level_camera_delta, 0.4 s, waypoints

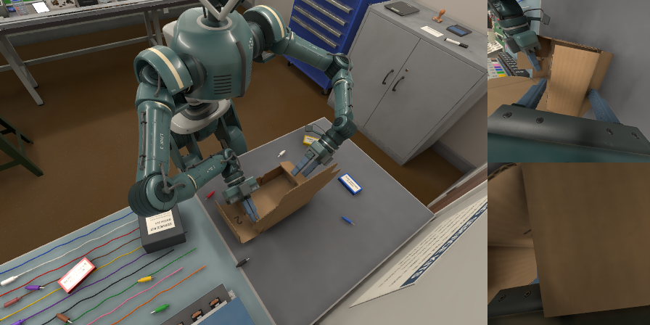R 101 757 358, 50 47 -73, 82 0 57, 2. L 258 710 506, -57 71 -41, 59 70 40, 81. Base. Camera 813, 7 79 60, 100 -9 0

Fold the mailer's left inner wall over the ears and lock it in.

R499506500501499501498 L504511491493482472474 B500500500
